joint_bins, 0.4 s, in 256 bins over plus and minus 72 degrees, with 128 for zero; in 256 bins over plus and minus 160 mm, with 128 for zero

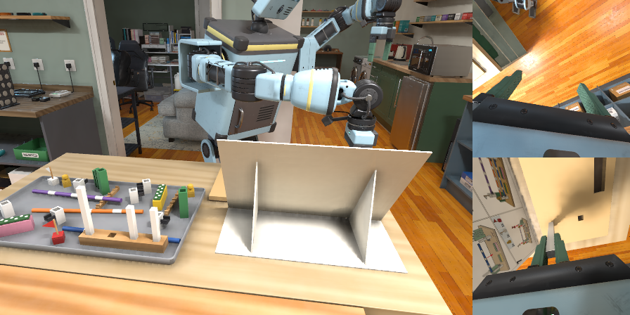R joints 106 14 -90 52 88 -89 -6, 629 -135 981, 0 0 -100, -70 71 0, 13. L joints 20 119 18 109 124 -97 25, 346 430 1230, 0 0 -100, 0 100 0, 110. Torso joints 470. Base. Camera 1022 -858 1339, -72 57 -40, 62 79 1

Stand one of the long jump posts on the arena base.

128 128 128 128 128 128 128 75 128 128 128 128 128 128 128 255 128 128 128 128
